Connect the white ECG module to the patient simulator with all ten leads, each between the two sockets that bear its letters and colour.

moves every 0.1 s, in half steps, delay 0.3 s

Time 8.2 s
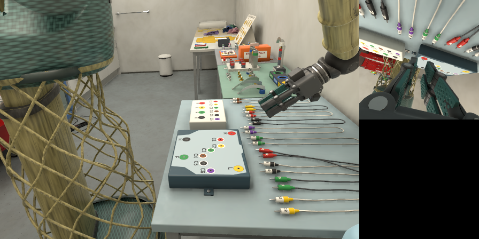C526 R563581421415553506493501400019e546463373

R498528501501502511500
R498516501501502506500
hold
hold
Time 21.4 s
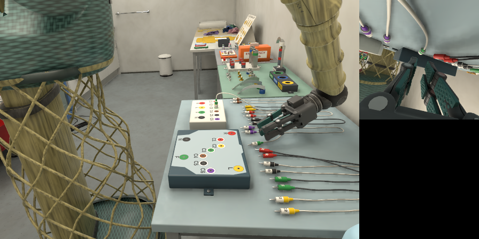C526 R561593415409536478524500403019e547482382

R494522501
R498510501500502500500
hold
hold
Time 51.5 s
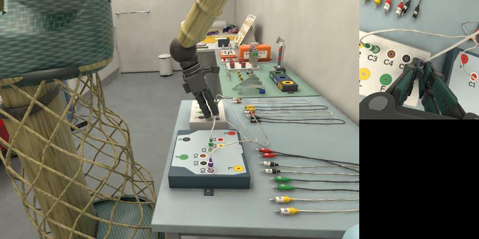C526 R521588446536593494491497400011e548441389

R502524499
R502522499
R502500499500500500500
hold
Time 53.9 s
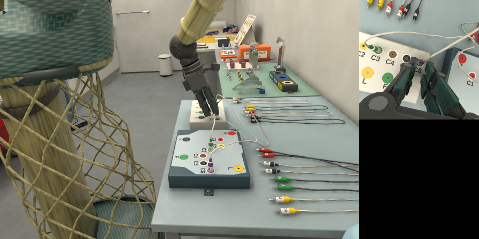C526 R521586446535594497491500400019e547439386

hold
hold
hold
hold
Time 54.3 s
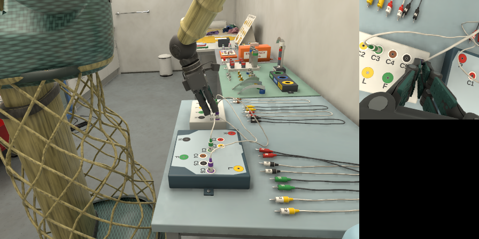C526 R521586446535594497491500400006e547439386

R500502500
R498506501
R498508501
R498512501500500500500
R498516501
R498518501
R500520500
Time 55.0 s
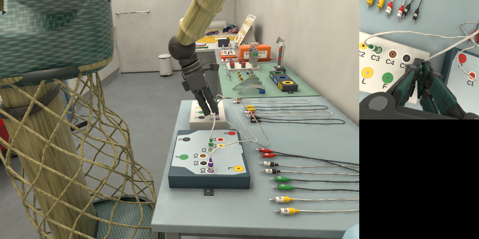C526 R521586446537593497490500400006e547440386

R500524500
hold
hold
R500510500
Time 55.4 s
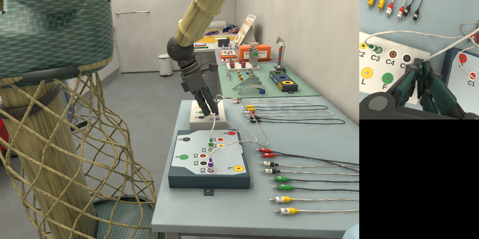C526 R521587446538593497490500400006e547442386

R500506500
R500500500
R500496500
hold
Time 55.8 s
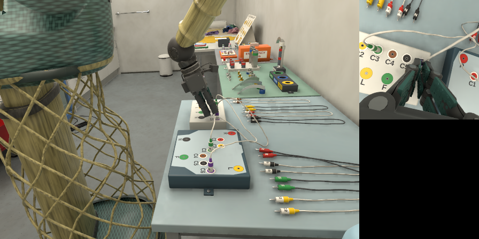C526 R521587446537593497490500400006e547441386

hold
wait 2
R498496501
R498494501
hold
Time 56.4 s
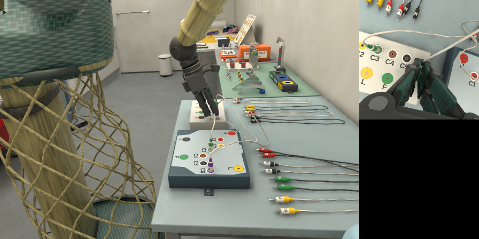C526 R521587446535594497490500400006e547440386

hold
R498494501501500497513
Re500494504
hold
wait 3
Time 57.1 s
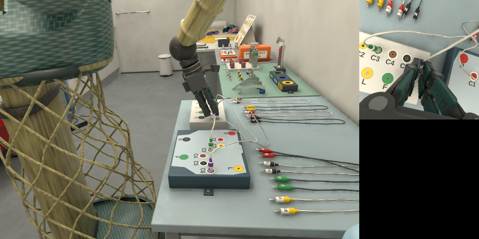C526 R521586446536593498491501400019e547439386

hold
R498500501
R498502501
R500502500
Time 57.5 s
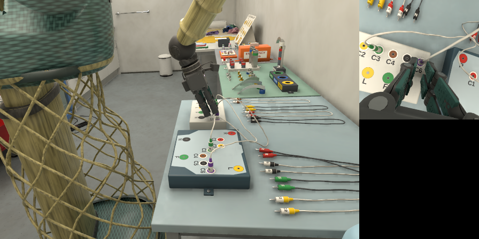C526 R521586446536593497491501400019e547439386

hold
hold
hold
R500484500500500504500
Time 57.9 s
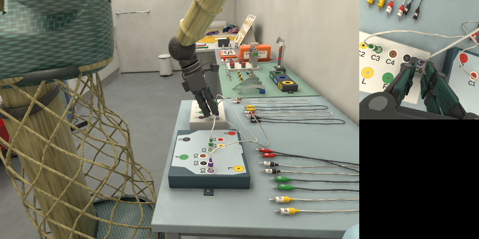C526 R521586446536593497490501400019e547440386

R500464500499500512500
R501440502499502516500
R503424501497502521500
R510426502495502527500
R517436503493502530500
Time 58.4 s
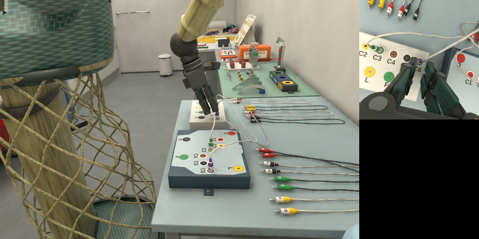C526 R521581446531595497490500400019e544429384

R525450506493502530500e464406536
R536466509494502532500e478448513
R542480508496502533500e493490486
R548492507499502534500e506530453
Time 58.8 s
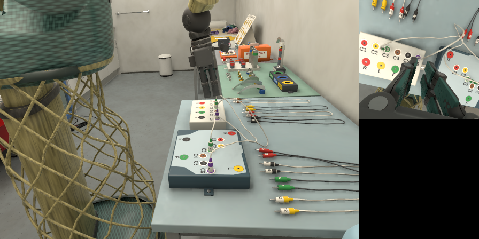C526 R524566446511599493490495401019e536405389

R555502507502500537500e517566429
R558506509505500538500e519586426
R558506509507502537500e519590435
R557508508507502537500e520590455
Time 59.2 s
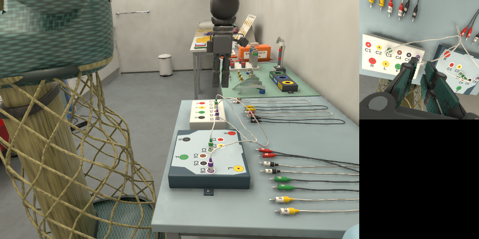C526 R533562448487599491490490401019e536410380

R558508509509502536500e520588472
R558510509509502536500e520588486
R559512507509502536500
R557516508509504536500
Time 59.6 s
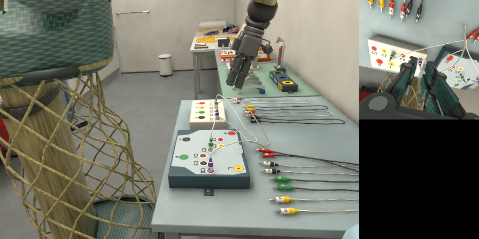C526 R547564449459591496492492401019e540430370

R553522507508504534500
R548530507506504535500
R544538507506504535500
R536552505506504535500
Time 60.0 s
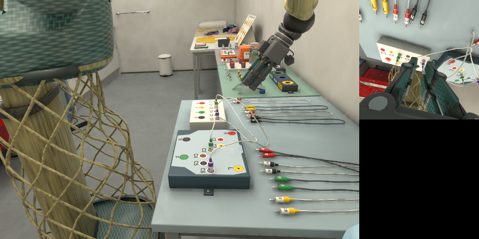C526 R559566450436577504491497400019e545448372

R528562502506504535500e510620548
R515572504505504533500e502622550
R505574502503502528500e497610553
R499564503502500521500
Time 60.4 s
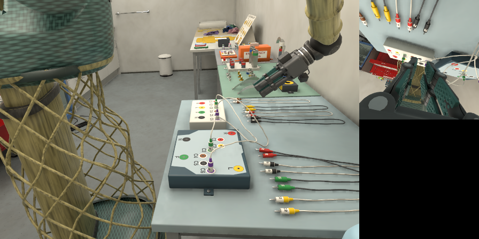C526 R569575451418556510488500401019e548471382

R495554503501500515500
R494534501500500509500
R497518499500500504500
R498508501
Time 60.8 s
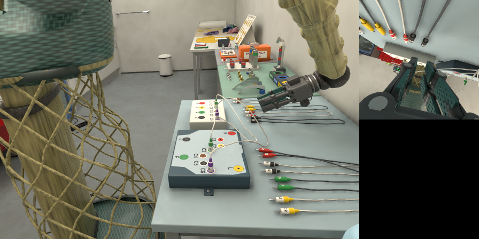C526 R571590451409539513486501401019e547491392

hold
hold
hold
R491508504
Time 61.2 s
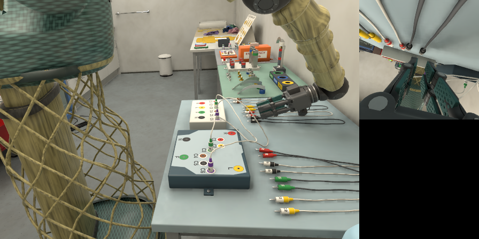C526 R570594451407535514486501401019e547494394

R483518506
R484526508498502501500
R489526505
R495520503
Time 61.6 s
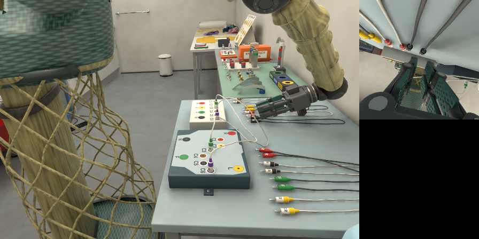C526 R569595452407536513486500401019e547495394

R498510501
hold
hold
hold
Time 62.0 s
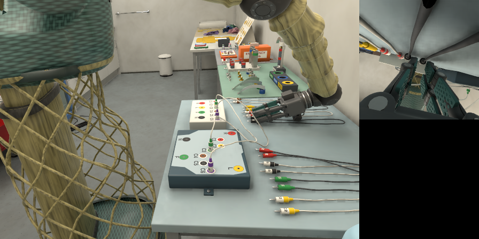C526 R567600452407535514485500401019e546498396

hold
hold
R500500500500500500481
hold
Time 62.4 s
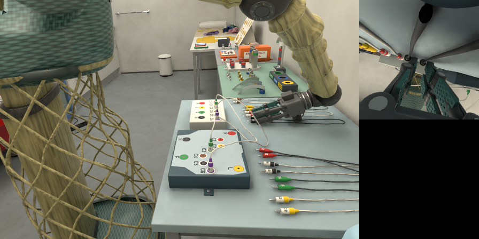C526 R567600452407535514485500401019e546498396

hold
hold
hold
R500490500
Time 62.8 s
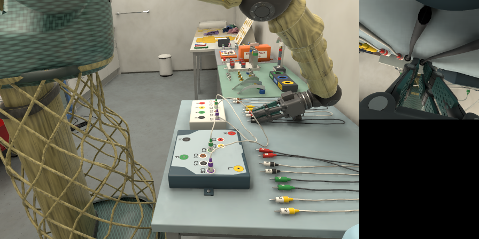C526 R567600452407535514485500401011e546498396

R500474500499498498500
R498454501501492493500e508454476
R494438501502486486500
R494430501503480479500
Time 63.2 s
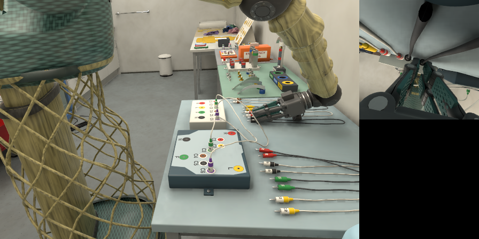C526 R567598452407535514485500401011e547496394

R493428499503476474500
R494426501503472474500
R493426499503472474500e503404483
R491430495503472474500e497412477
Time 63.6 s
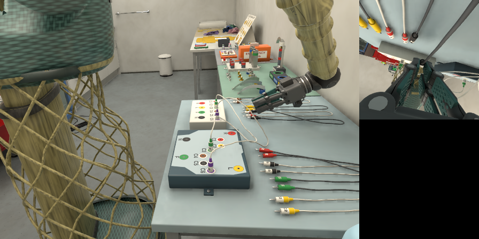C526 R566585452412547504497502400011e549477389

R488434493503474474500e495412480
R484442490507474474500e490414476
R477452485508474476500e485426465
R476456478511474477500
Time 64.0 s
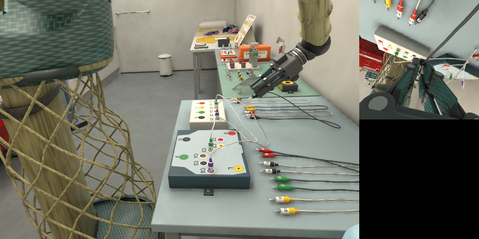C526 R564569452424564488519503402011e549456384

R469468473514474478500
R464478468514474480500
R461484466517474480500
R459492462520474481500e468472426
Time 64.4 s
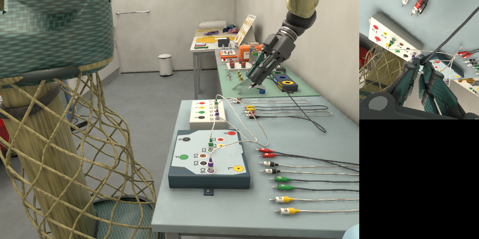C526 R559560448441578480538505408011e545440375

R456498459520474481500e465482419
R455502458521476483500
R454502456521476483500
R455504458521476483500
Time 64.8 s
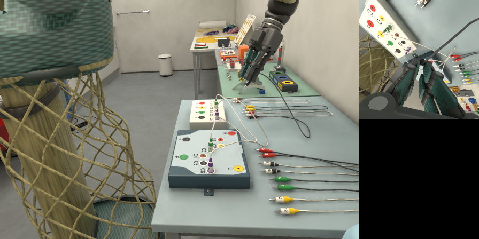C526 R550557440458589481557509418011e538433360

R455504458520474481500e451494419
R455504458520474481500e447504415
R456504457521474483500e441510411
R456506457519476484500e436516411
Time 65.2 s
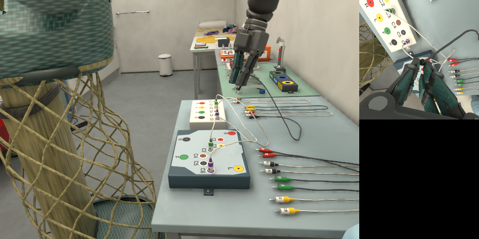C526 R540558431474596489573512432011e528430342

R457504459521476483500
R456506461521474483500
R456506461521474483500
R455512462521476483500
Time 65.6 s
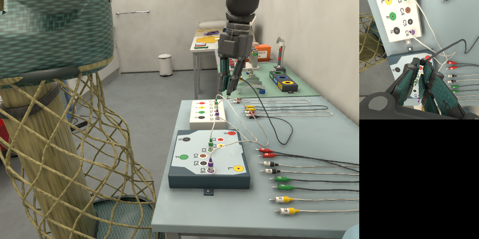C526 R531559421489599501586510450011e513434322

R448520463521476483500e393558405
R442536468522476485500e394568416
R432554475521476488500e401574431
R431566483516480492500
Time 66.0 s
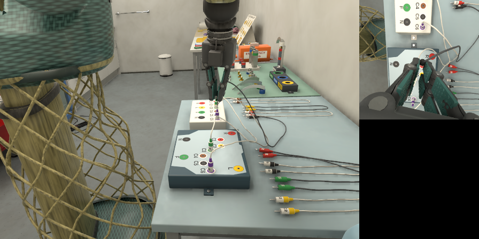C526 R521561413500599516595505469011e492443302

R437568491514486497500
R449558496511490499500
R461546497508492498500
R472532498504494500500
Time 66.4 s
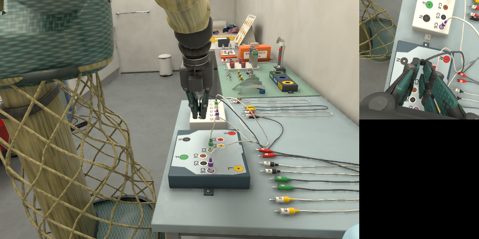C526 R506573408504595530599500485011e476457291

R484518499503496501500
R492508502
hold
hold
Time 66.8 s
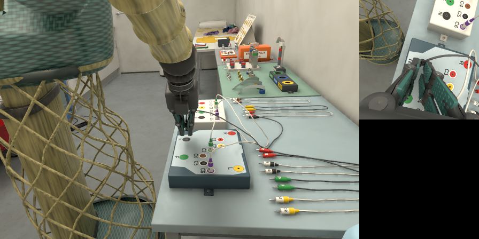C526 R499582407503593535600500490011e475460290

hold
R502502499
R502506499
R502508499
R502510499
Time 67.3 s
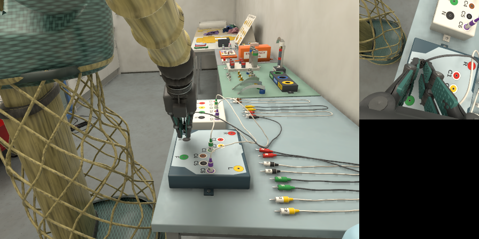C526 R498583407503593536600501491011e475460290

R500510500
R498510501
R500510500
R500510500
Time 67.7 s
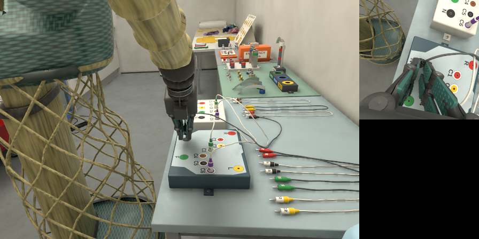C526 R498585406503593536600501491011e477461291

R500512500
R499514498
R501516497
R501516497
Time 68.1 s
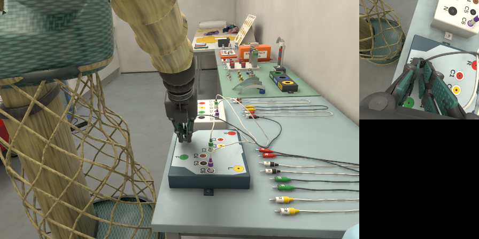C526 R498587406503593536600500491011e478461292

R501518497
R501522497496502500500
R501524497
R501522497
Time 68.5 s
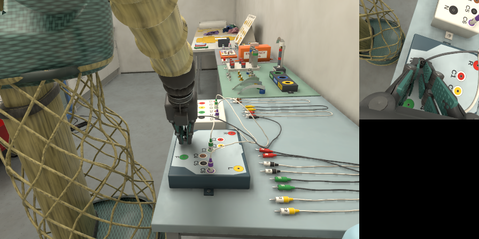C526 R498588406503593537600500491011e478462292

R500500500500500500500
R501500497500500500500
hold
hold
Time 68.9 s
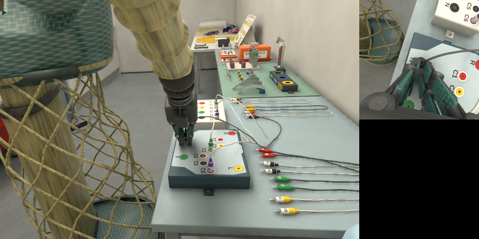C526 R498590406503593537600500490011e479462292

hold
hold
R501500497498500501510
R501500497496500500508
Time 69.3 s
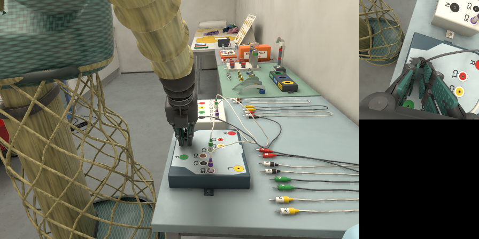C526 R498590406503593537600500491011e479462292

hold
hold
hold
R505490502498504501500
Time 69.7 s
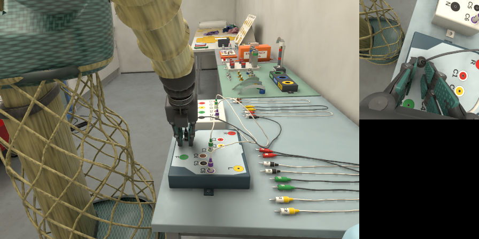C526 R499590406503594535600500491019e480462292

R514474502493510504500
R527454505487514504500
R541436507480518505500
R555424508477524507500
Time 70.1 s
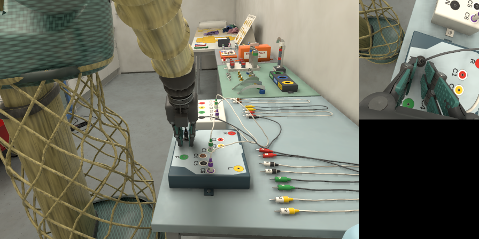C526 R499588406503594534599501488020e480461293

R559418511477528507500
R552428515477528511500e563440547
R547440519476528514500e577442562
R550456529476528514500e589444577
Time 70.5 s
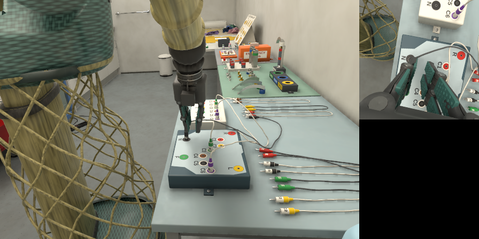C526 R508575407502598519596503474019e488451298

R551472535477526516500e592452588
R549486541478526518500
R546494544479526517500
R545500547481526516500
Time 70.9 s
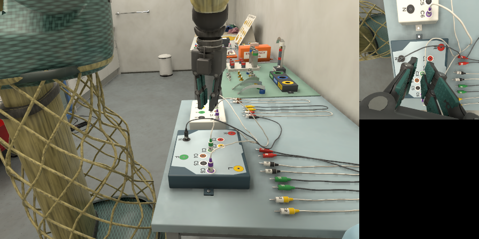C526 R519563412494600502588506453019e506439314

R546502549479526517500e573494593
R547504550479528517500e567506590
R547506550481526516500e558510587
R549506549482526518500e551516582
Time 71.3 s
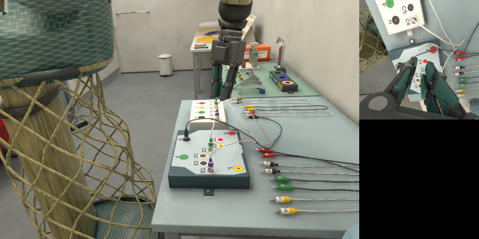C526 R529562421480597489576509435019e524435335

R549506549482526518500
R551506549483526520500
R551506549486526520500
R551508549486526520500e534540568
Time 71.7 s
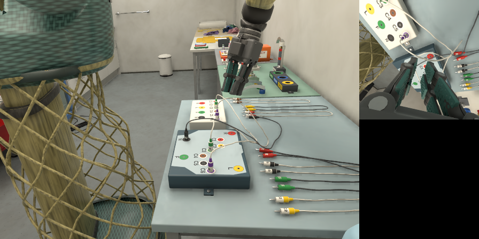C526 R540563432463591481560507420019e536438354

R551508549488526521500e530546565
R550508547489524523500e527548565
R551510544489524523500e525552564
R548514543489526523500e520558559
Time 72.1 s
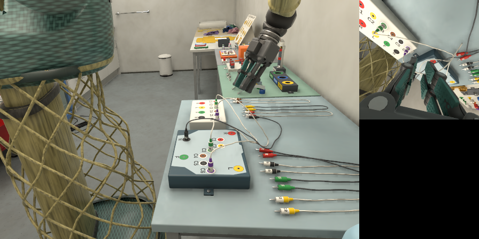C526 R551565443445581480542506409019e544446370

R544520541492526524500e518566554
R540528536494524523500e514572551
R536536532494524523500e510576551
R526550525494526525500e504586545
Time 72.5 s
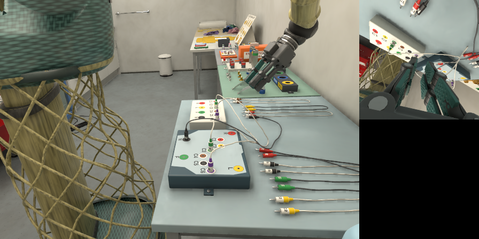C526 R562567452428568486523504403019e549459383

R523554520494526525500e499592538
R512566512496524524500
R503572505499522521500
R498562501499518516500
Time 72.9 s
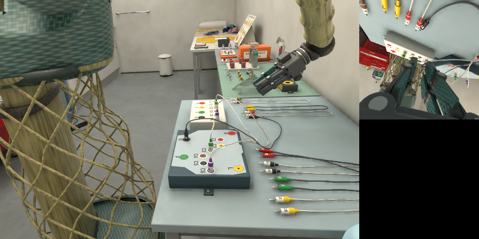C526 R570576459415552498503502400019e550477393

R495552498500514513500
R497536499500510509500
R497520499500506504500
R498508501
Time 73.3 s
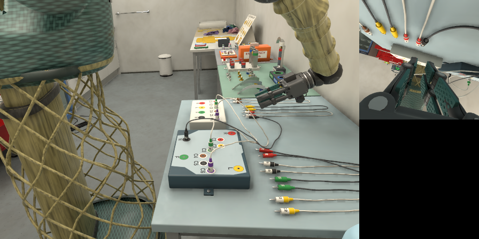C526 R571590460408538511488500401019e547494398

hold
hold
hold
R498498501504498498500
